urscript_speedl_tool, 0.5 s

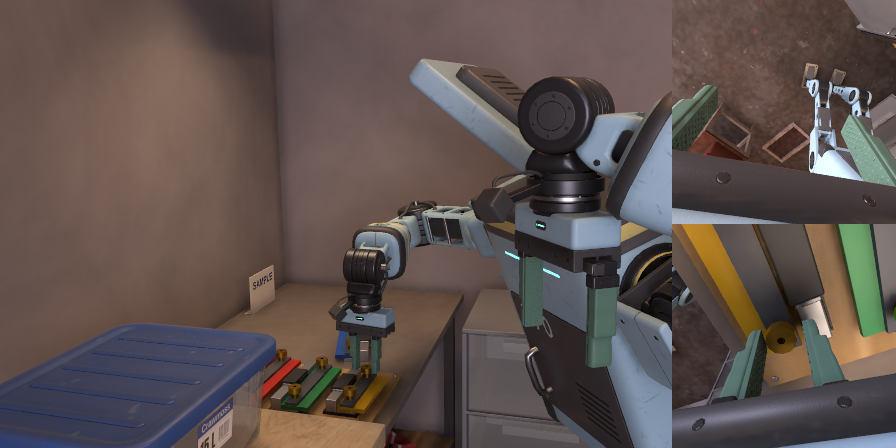R 44 529 1324, -1 100 1, -88 -1 48, 33. L 212 225 633, 1 100 -1, -21 1 98, 110. Base. Camera 589, -1 17 98, 100 3 0

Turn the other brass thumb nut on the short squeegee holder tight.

speedl(in_tool([-0.001, 0.000, 0.001, 0.00, -0.01, -0.96]), a=5) # right
rq_move(215) # right
speedl(in_tool([0.000, 0.000, 0.000, 0.00, 0.00, 0.00]), a=5) # left
rq_move(0) # left
set_base([0.000, 0.000, 0.000])
